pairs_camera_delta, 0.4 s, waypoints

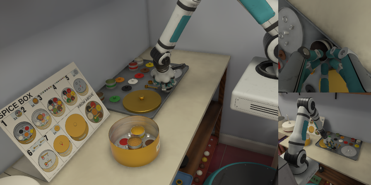R 136 -46 1269, 18 46 87, -68 70 -23, 22, tips 0 -19 147, 18 -6 146, 11 16 146, -11 15 146, -18 -6 147. Base. Camera 708, -9 -84 -53

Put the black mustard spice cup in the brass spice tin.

position x=+4 y=+16 z=+11 grip=-1 thumb thumb_x=+0 thumb_y=+0 thumb_z=+0 index index_x=+0 index_y=+0 index_z=+0 middle middle_x=+0 middle_y=+0 middle_z=+0 ring ring_x=+0 ring_y=+0 ring_z=+0 little little_x=+0 little_y=+0 little_z=+0 | base forward=+0 left=+0 turn_left=+0.0
